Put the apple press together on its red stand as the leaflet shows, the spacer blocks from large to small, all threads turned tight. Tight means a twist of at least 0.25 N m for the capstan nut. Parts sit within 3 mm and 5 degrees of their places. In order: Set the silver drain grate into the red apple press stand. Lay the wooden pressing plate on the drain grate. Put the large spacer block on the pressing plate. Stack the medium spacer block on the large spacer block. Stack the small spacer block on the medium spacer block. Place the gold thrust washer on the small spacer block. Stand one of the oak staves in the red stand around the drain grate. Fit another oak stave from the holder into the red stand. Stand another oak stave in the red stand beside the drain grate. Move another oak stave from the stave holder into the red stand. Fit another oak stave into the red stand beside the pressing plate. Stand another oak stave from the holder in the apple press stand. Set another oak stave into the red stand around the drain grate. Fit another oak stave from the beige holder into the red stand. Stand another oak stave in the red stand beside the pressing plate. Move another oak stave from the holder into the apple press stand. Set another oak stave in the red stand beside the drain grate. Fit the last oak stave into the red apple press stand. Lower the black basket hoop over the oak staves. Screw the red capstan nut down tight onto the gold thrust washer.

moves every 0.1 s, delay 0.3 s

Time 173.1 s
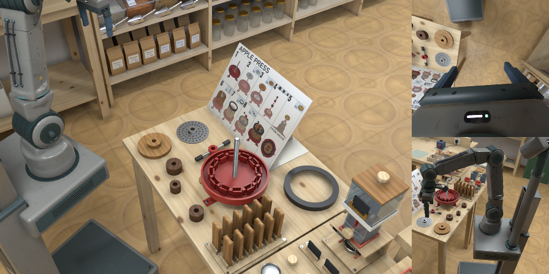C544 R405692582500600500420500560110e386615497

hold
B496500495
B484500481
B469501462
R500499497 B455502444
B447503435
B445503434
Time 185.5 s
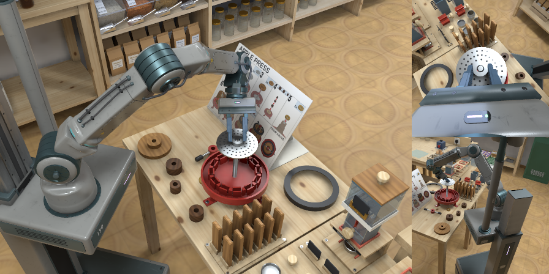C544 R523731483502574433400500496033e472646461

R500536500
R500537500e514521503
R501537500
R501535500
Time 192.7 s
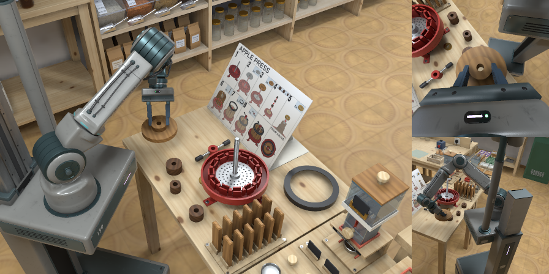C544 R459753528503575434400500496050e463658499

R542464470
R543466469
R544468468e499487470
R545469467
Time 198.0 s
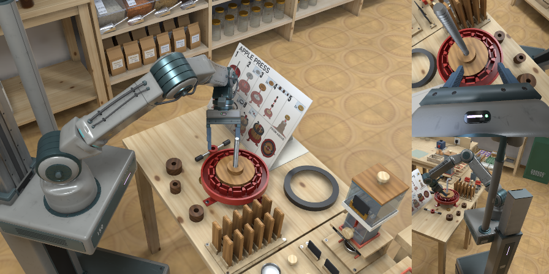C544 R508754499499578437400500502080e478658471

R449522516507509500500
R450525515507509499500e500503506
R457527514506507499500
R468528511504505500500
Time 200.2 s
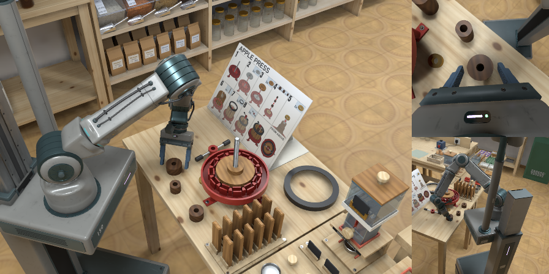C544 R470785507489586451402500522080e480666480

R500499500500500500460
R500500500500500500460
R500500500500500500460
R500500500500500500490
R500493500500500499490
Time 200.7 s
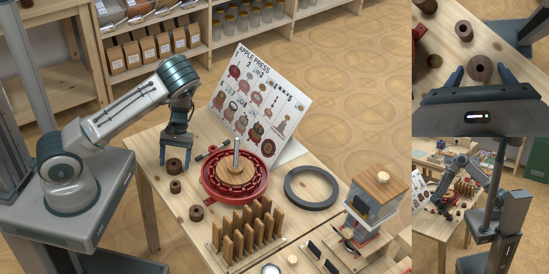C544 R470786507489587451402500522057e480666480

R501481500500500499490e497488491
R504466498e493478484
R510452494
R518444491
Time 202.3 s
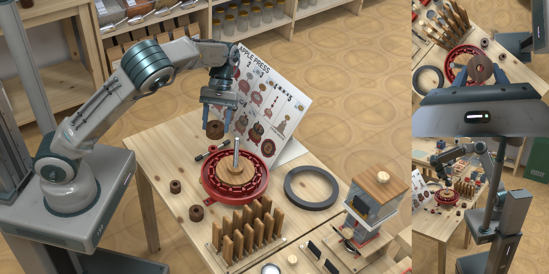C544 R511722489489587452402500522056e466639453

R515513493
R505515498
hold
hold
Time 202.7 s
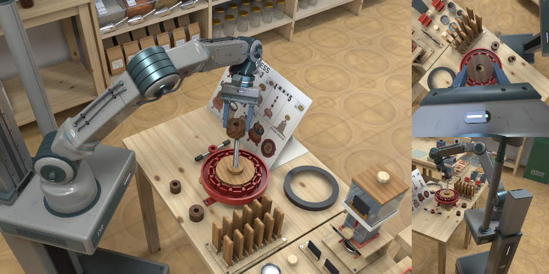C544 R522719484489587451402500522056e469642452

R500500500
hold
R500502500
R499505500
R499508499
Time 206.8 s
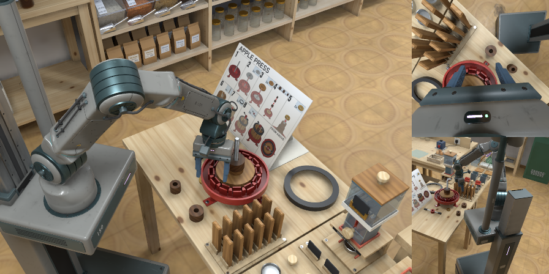C544 R501748459497599483402501522070e454633426

R490541500505500499500
R496531501502500499500
R499522501
R500512500
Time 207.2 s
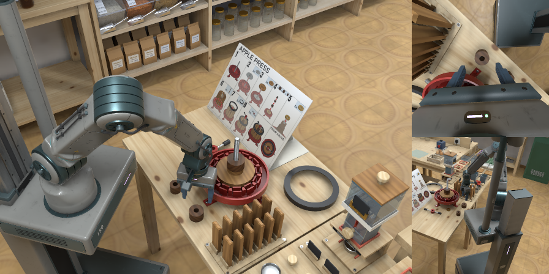C544 R491769456500600500402500522070e458638417

hold
hold
hold
hold
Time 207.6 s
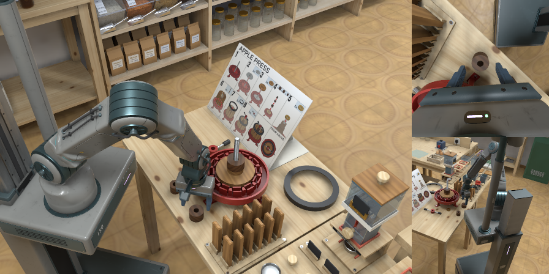C544 R491775456500600500402500522070e462641419

R500507500
R500515500
R500519501
R500518501
R500514500
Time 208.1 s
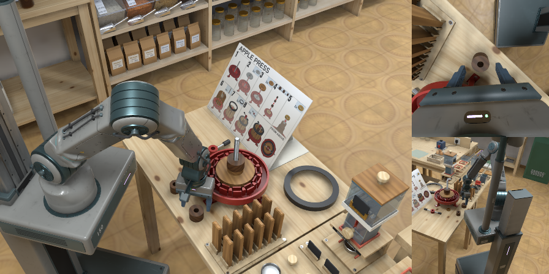C544 R491777456500600500402500522070e463642420

R500511500
hold
hold
R500500500
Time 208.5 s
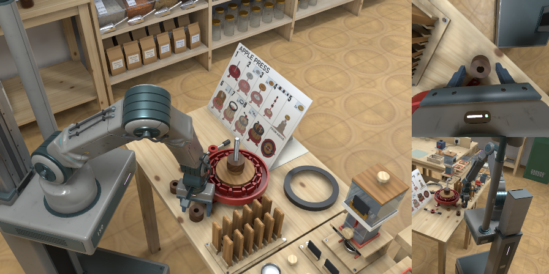C544 R491784457500600500402500522070e469647423

hold
R500500500500500500460
R500500500500500500460
R500500500500500500460
R500500500500500500490
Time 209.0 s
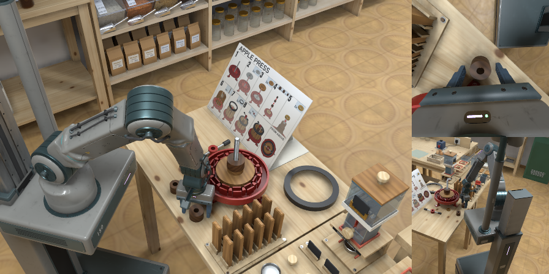C544 R491785457500600500402500522070e470647423

R500498500500500500490
R500488500500500500490e492494492
R500476500
R501460501500499500500
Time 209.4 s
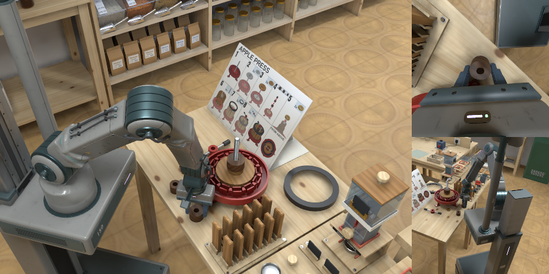C544 R491785457500600500402500522047e470647423

R503448503500498500500
R508442507500496500500
R513442511501494501500e468480491
R518444515501493501500e476487494
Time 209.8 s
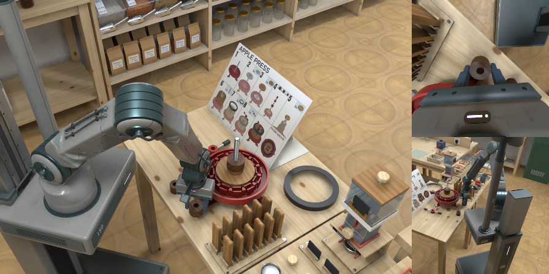C544 R491773457500600500402500521047e459638419

R521446518500493500500e484491499
R524448522500493500500
R527450524500493500500
R530452525500492500500
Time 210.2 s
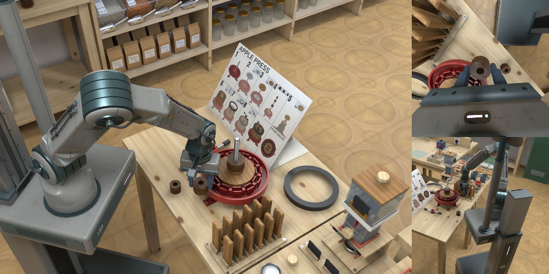C544 R497749462500600500401500513047e448632417

R531453526500492500500
R532457528500494500500
R532464528500495500500
R529481524
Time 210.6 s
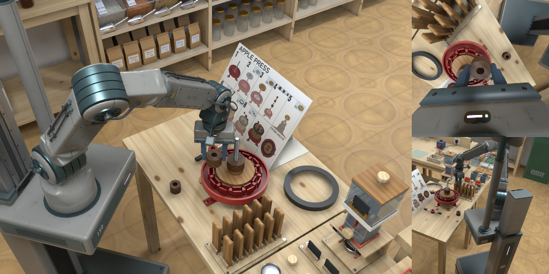C544 R508728472500600500400500502047e449631420

R522498518
R513511510
R506515504
R501511501501499500500
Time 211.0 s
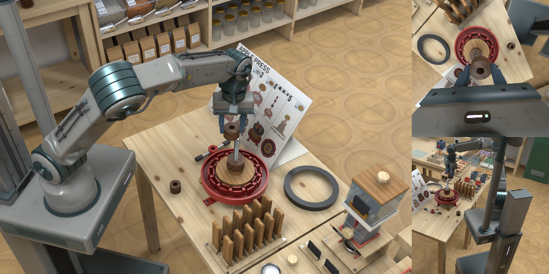C544 R519716482500600500400500496047e456634425

hold
hold
hold
R500504500
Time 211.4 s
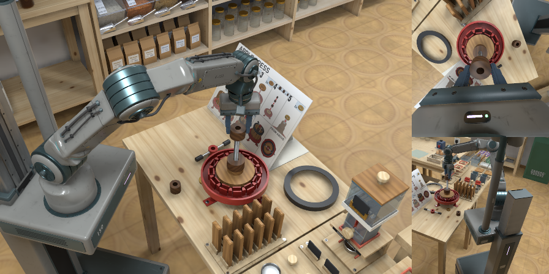C544 R523721484500600500400500496047e461637427

R500508500
R500510500e505505498
R500509500e504504498
R500511499e504504499
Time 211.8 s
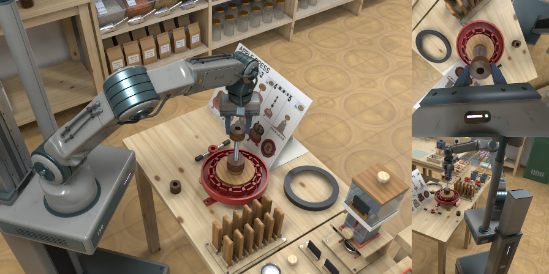C544 R523722484500600500400500496047e462638426

R500514500e505504499
R500518500e507506499
R500523500e508508500
R500529500e510510500
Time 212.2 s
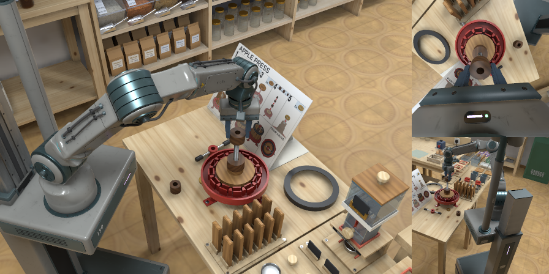C544 R523727484500600500400500496047e464640426

R500532500e512512500
R501528500e510510500
R500522500e508509501
R500514500e505506501
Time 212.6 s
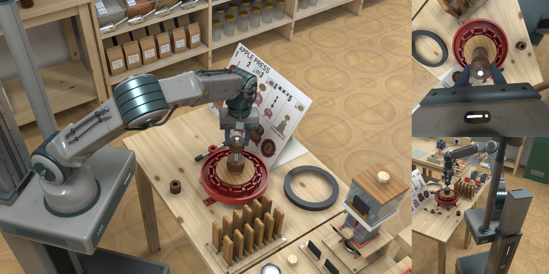C544 R523737485499600500400500495047e468644426

R500510500e504504500
R500505500e502502500
Re501501500
hold
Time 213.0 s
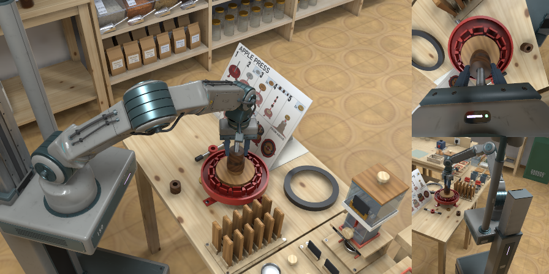C544 R523746484500600500400500495047e470647426

hold
R500500499500500500513
hold
hold
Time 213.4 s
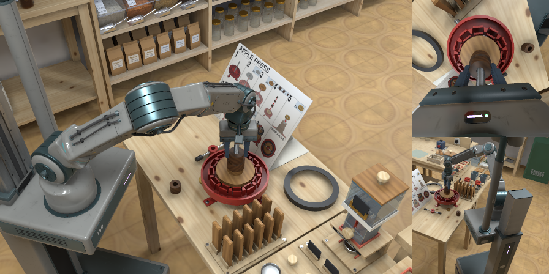C544 R523747485500600500400500495047e471647426

hold
R500498500
R500489501
R499479502
R494475510499500500500
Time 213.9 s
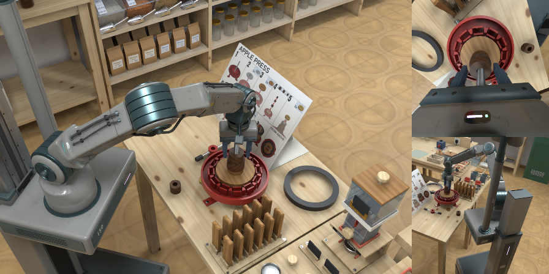C544 R523746484500600500400500495060e471647426

R488478520498500500500
R477491531495498500500
R466505534492496499500e500493530
R458519530488494499500
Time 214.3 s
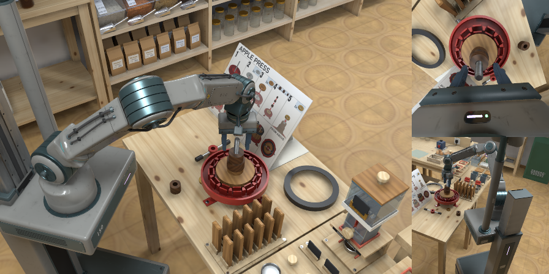C544 R521739487500600500400500496060e468644427

R455527522486493499500
R454532512485492498500
R453533504485492498500
R454534496485492497500
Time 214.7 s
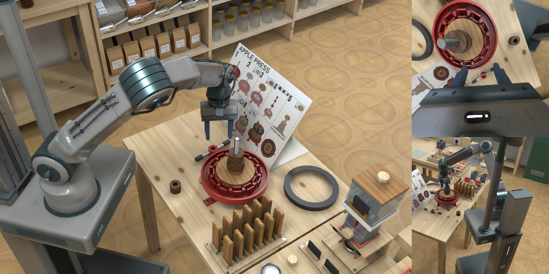C544 R504744500502599484401500488060e467640443

R455536490485493497500e507510535
R458536483486493497500e508513531
R462535477488494497500e508515528
R471532476492496498500
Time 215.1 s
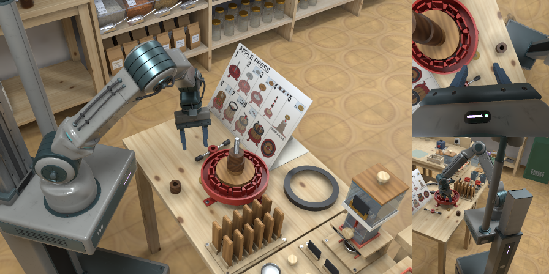C544 R488756500508594466403501478060e468641455

R479529479496498499500
R489524485498499500500
R494519492
R498510497
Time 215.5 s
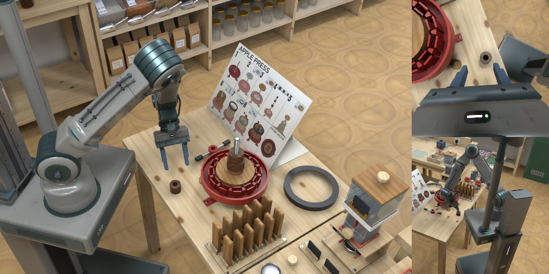C544 R473772490515587453405501470060e472648468

R500503499
hold
hold
R501507497
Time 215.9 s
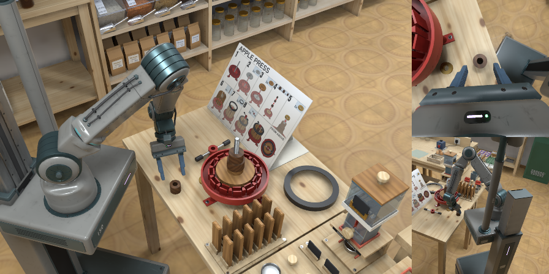C544 R471777488515587452405500470060e474652470

R503513493
R503516491
R503515491
R502513493
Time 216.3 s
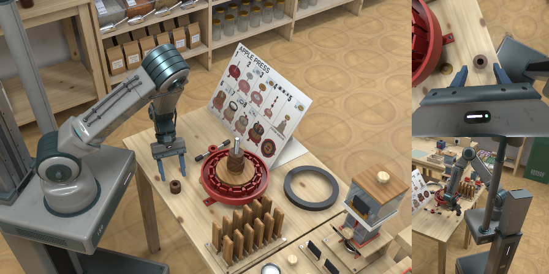C544 R471779487515586452405500470060e474652470

R501510495
R501505497
hold
hold
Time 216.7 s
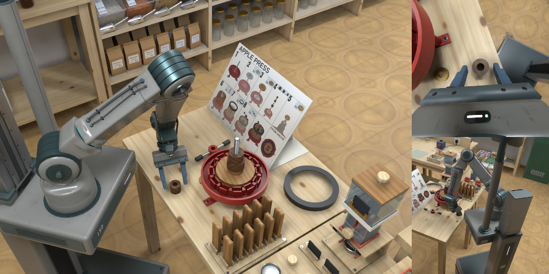C544 R473785484515587452405500470060e477657470

hold
R500500500500500500460
R500500500500500500460
R500500500500500500460
hold
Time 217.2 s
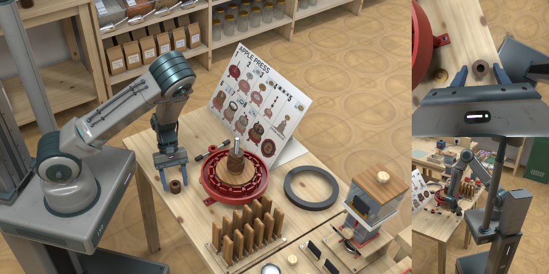C544 R473785483515587452405500470056e478658471

R500494500
R500483500
R506468500e486475483
R515456499500499500500e480467476
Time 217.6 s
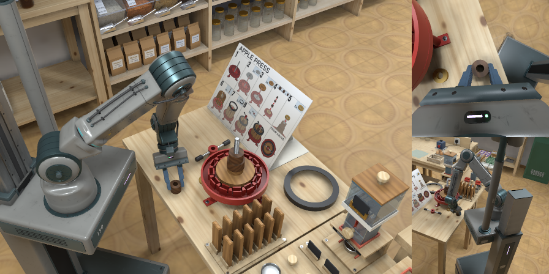C544 R473785483515587452405500470035e478657470

R524449499500497500500e475464473
R530448500500495500500
R534449500500494500500
R535450500500493500500
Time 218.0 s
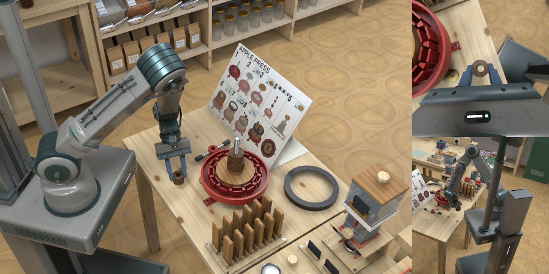C544 R478768483516587453405500468035e470644461

R535450499499493500500
R536450500499493500500
R537451500500493500500
R538452500500492500500e486490487
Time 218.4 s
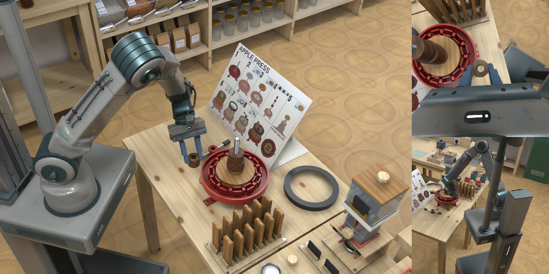C544 R491750484520587455408500460035e461635454

R538453499500493499500e491494489
R539456500500494499500
R537466500500496500500
R532482500
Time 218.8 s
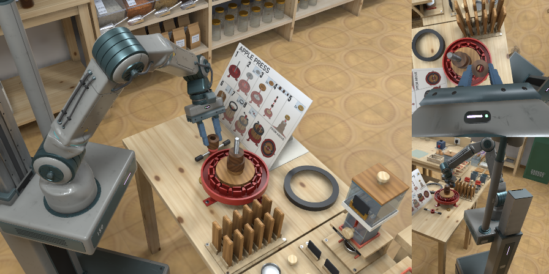C544 R509727484525587457413500450035e452628447

R523499500499499500500
R513512500
R504514500500499499500
R501508500
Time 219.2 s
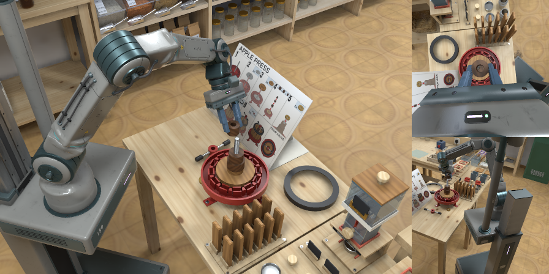C544 R522718484526587458415499447035e456630447

hold
hold
R500504500
R500507500
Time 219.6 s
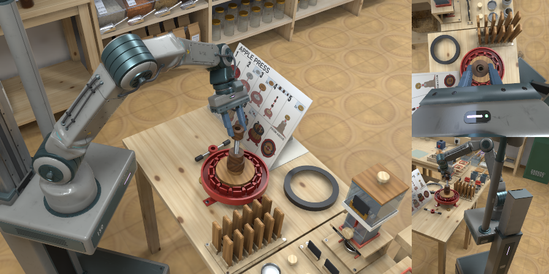C544 R523722484527587458416500446035e458632447

R500509500
R500510500
R500511500
R500513500
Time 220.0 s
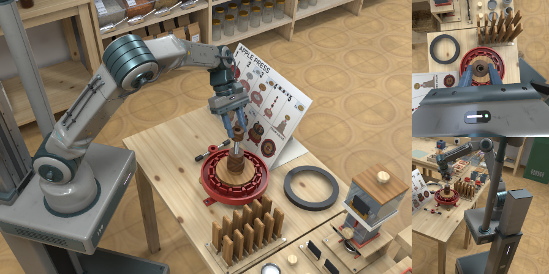C544 R523724484527587458416500446035e459633447

R500517500
R500521499
R500522500
R500519500e511509500
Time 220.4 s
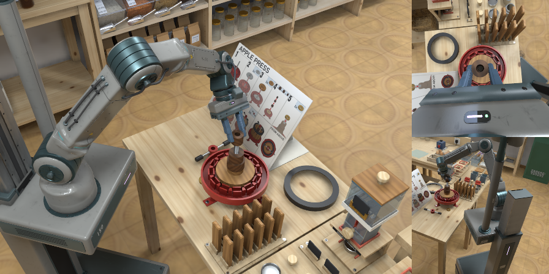C544 R523728484527587458416500446035e460634448

R500515500
R500510499
R499505500
hold
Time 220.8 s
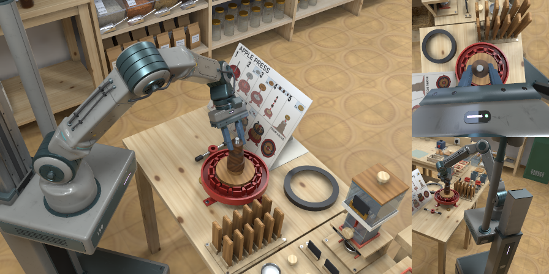C544 R523737484527587458416500446035e465637448

R500500500
hold
R500500500500500500525
hold
hold
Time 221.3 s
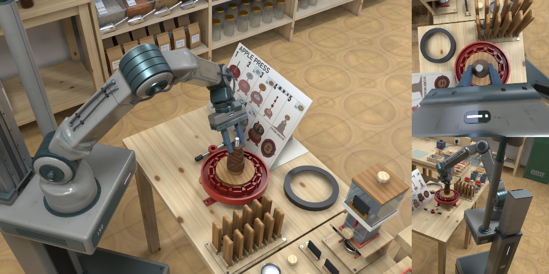C544 R523739484527587458416500446035e466639448

hold
R500498500
R497490504
R493482509
R486476513
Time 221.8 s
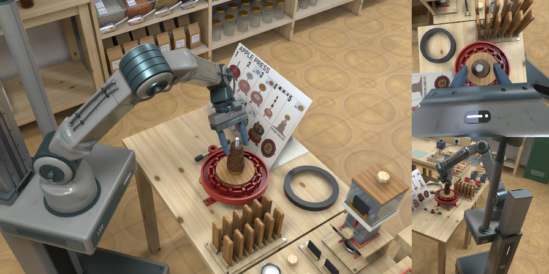C544 R523739484527587458416500446060e466639448

R480476515
R473492519
R467512523
R464529524498495499500e505506518
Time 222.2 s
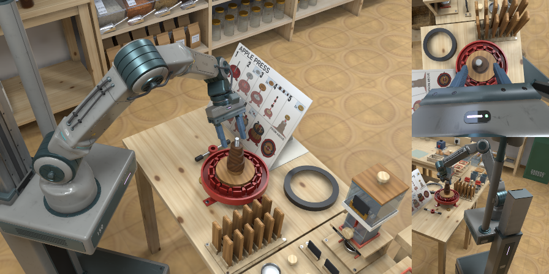C544 R519731488527587458416500446060e461634450

R463538522496488497500e508509522
R463544518494480495500e508511527
R464546515492474493500e509514533
R466548512492473492500e512520536
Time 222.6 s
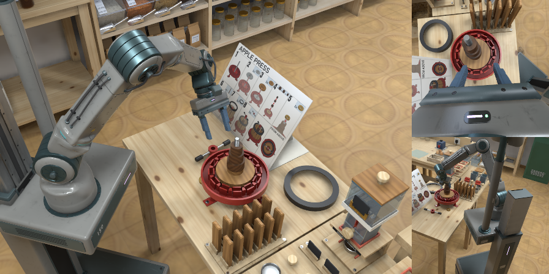C544 R505738497530585458418500442060e461635457

R470549508494475492500e515526538
R479549501497483495500e519532533
R490546493499492498500e522534522
R506536485
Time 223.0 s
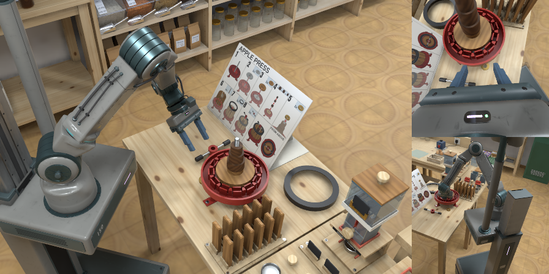C544 R490757503553577464444500417060e466644472

R517527482
R517520486500500500500
R510516492
R504509498
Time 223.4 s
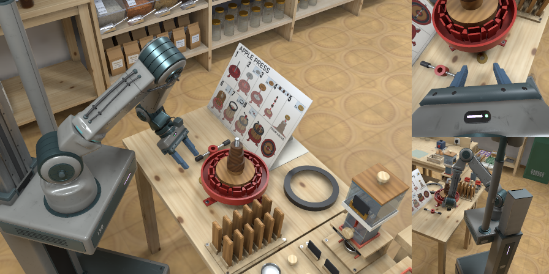C544 R488773500559574469453500411060e472653478

R501503499
hold
hold
R505505498
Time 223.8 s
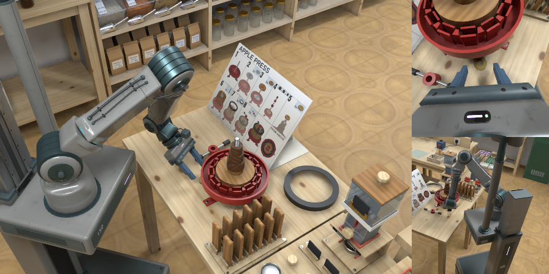C544 R492780496559574469453500412060e477659477

R509510496
R512514494
R511513495
R509511495
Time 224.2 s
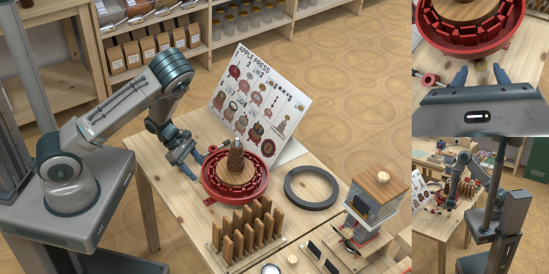C544 R494781496559574469453500411060e477659477

R506508496
R503504498
R501501499
hold
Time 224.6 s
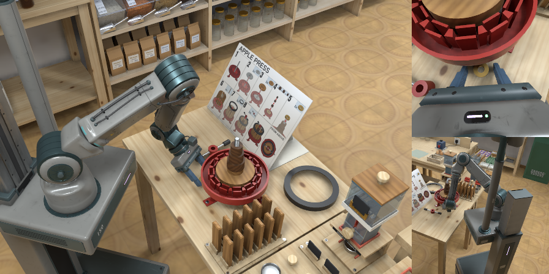C544 R498787493559574469453500411060e480664476

hold
R500500500500500500460
R500500500500500500460
R500500500500500500460
R500500500500500500490
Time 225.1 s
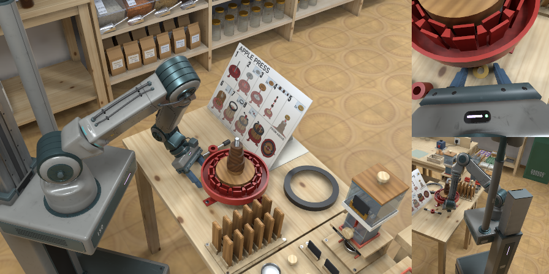C544 R498787493559574469453500411060e481665476

R495497503500500500490
R487493508500500500490
R480487512
R479483512e491489507
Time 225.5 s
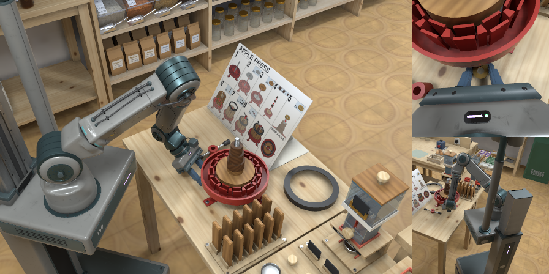C544 R498787493559574469453500412037e481665476

R481474510e487481501
R485461509500501500500e480468495
R492449506500503500500e473457486
R502443500500505500500
